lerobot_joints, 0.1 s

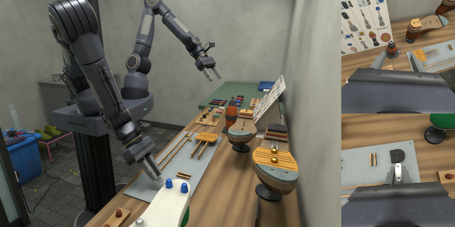R joints 29 48 1 131 -1 -43 149, 430 -291 837, 62 -3 -78, -5 -100 0, 18. L joints -4 8 -24 121 46 18 94, 475 284 1067, 63 -23 -74, -34 -94 0, 70. Torso joints 583. Base. Camera 728 -788 1249, -41 85 -33, 90 43 -2
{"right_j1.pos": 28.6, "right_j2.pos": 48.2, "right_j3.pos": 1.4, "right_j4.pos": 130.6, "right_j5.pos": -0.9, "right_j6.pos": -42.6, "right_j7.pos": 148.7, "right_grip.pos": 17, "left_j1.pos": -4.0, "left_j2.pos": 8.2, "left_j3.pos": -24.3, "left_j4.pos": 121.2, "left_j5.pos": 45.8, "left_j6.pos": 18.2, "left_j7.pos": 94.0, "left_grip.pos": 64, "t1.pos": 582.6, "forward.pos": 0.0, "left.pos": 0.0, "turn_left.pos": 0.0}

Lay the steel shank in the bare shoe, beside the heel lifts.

{"right_j1.pos": 26.6, "right_j2.pos": 41.5, "right_j3.pos": 3.3, "right_j4.pos": 130.4, "right_j5.pos": -4.4, "right_j6.pos": -32.5, "right_j7.pos": 146.0, "right_grip.pos": 0, "left_j1.pos": -4.0, "left_j2.pos": 8.2, "left_j3.pos": -24.3, "left_j4.pos": 121.2, "left_j5.pos": 45.8, "left_j6.pos": 18.2, "left_j7.pos": 94.0, "left_grip.pos": 64, "t1.pos": 582.6, "forward.pos": -0.1, "left.pos": -0.1, "turn_left.pos": 0.0}
